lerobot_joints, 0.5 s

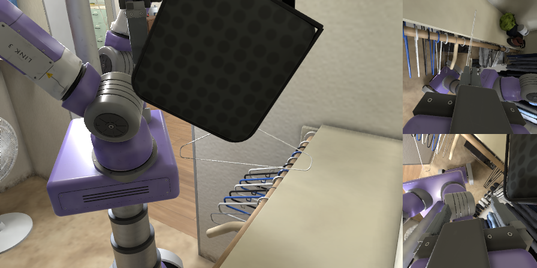R joints 11 -49 15 123 -9 105 -3, 94 -230 1335, 0 0 -100, 0 -100 0, 94. L joints -46 29 -48 117 -127 -66 101, 373 4 1155, -13 -71 -69, -70 -43 57, 5. Torso joints 329. Camera 86 -827 1458, 17 88 -45, 98 -21 -4
{"right_j1.pos": 10.8, "right_j2.pos": -48.8, "right_j3.pos": 14.7, "right_j4.pos": 122.6, "right_j5.pos": -9.4, "right_j6.pos": 104.7, "right_j7.pos": -3.4, "right_grip.pos": 100, "left_j1.pos": -46.2, "left_j2.pos": 28.6, "left_j3.pos": -48.3, "left_j4.pos": 116.8, "left_j5.pos": -127.4, "left_j6.pos": -65.5, "left_j7.pos": 100.6, "left_grip.pos": 5, "t1.pos": 329.4}

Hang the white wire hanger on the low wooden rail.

{"right_j1.pos": 10.8, "right_j2.pos": -48.7, "right_j3.pos": 14.6, "right_j4.pos": 122.6, "right_j5.pos": -9.4, "right_j6.pos": 104.7, "right_j7.pos": -3.5, "right_grip.pos": 100, "left_j1.pos": -64.7, "left_j2.pos": 29.4, "left_j3.pos": -49.0, "left_j4.pos": 123.2, "left_j5.pos": -146.8, "left_j6.pos": -56.0, "left_j7.pos": 105.2, "left_grip.pos": 0, "t1.pos": 329.4}
